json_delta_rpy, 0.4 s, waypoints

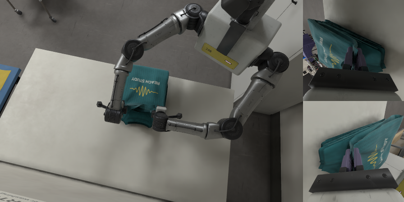R 596 -289 101, -52 -29 -80, -70 -39 60, 8. L 485 -88 102, -52 -28 -81, 71 39 -59, 10. Base. Camera 787 30 1138, -29 -18 -94, -60 80 3

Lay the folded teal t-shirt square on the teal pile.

{"right": {"position": {"x": 7.1, "y": 3.9, "z": -12.7}, "rotation": {"roll": -1.2, "pitch": 2.1, "yaw": -0.1}, "grip": 0.04}, "left": {"position": {"x": 7.3, "y": 4.3, "z": -12.3}, "rotation": {"roll": -1.3, "pitch": 2.4, "yaw": 0.0}, "grip": 0.06}, "base": {"forward": 0.0, "left": 0.2, "turn_left": 0.0}}
